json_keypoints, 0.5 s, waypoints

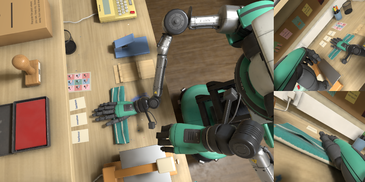R 685 15 718, 51 14 -85, 86 -11 50, 28, tips 55 104 74, 26 141 100, 5 153 102, -18 145 97, -40 123 85. L 482 164 1044, 0 0 -100, -96 29 -1, 60, tips 15 -10 124, 21 -84 125, 4 -84 125, -12 -85 122, -27 -87 110. Base. Camera 613 224 1651, -5 -34 -94, -99 15 0
{"right": {"points": [624.4, -2.1, 820.2, 664.2, 17.2, 706.0, 706.0, 12.1, 730.0], "thumb": [55.5, 103.7, 74.3], "index": [26.1, 141.0, 100.1], "middle": [4.7, 153.3, 101.8], "ring": [-17.6, 145.1, 97.1], "little": [-39.9, 123.1, 84.7]}, "left": {"points": [481.2, 163.8, 1164.5, 443.7, 175.3, 1044.3, 519.8, 151.9, 1044.7], "thumb": [14.6, -9.6, 124.1], "index": [20.9, -83.9, 125.4], "middle": [3.9, -84.4, 125.2], "ring": [-12.1, -85.1, 121.7], "little": [-27.4, -87.0, 109.6]}, "base": [0.0, 0.0, 0.000]}

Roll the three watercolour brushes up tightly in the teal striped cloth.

{"right": {"points": [692.6, -3.6, 822.3, 733.2, 15.1, 708.3, 774.5, 9.3, 732.2], "thumb": [55.6, 104.1, 74.5], "index": [26.5, 143.5, 96.5], "middle": [4.8, 153.4, 101.7], "ring": [-17.5, 145.1, 97.1], "little": [-39.8, 122.3, 84.7]}, "left": {"points": [481.2, 163.7, 1164.6, 444.1, 175.2, 1044.3, 520.5, 151.9, 1045.0], "thumb": [14.6, -9.4, 124.1], "index": [20.9, -84.6, 125.3], "middle": [3.9, -83.9, 125.2], "ring": [-12.1, -85.3, 121.7], "little": [-27.3, -87.0, 109.6]}, "base": [0.0, -0.4, 0.000]}
